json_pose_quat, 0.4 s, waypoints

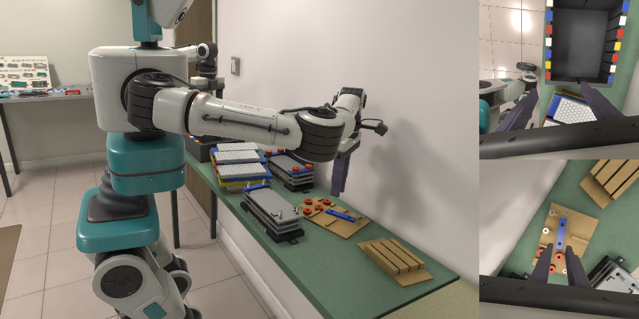R 546 -195 88, 1 1 -100, -83 -55 -1, 26. L 301 335 176, 0 0 -100, 94 35 0, 91. Base. Camera 2 -863 500, 32 87 -37, 94 -33 2
{"right": {"position": [0.546, -0.195, 0.088], "rotation": [0.006, -0.881, 0.472, -0.004], "gripper": 0.026}, "left": {"position": [0.301, 0.335, 0.176], "rotation": [0.002, -0.569, -0.822, -0.001], "gripper": 0.091}, "base": [0.000, 0.000, 0.000]}

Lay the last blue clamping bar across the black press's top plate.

{"right": {"position": [0.545, -0.195, 0.021], "rotation": [0.000, -0.882, 0.472, 0.001]}}
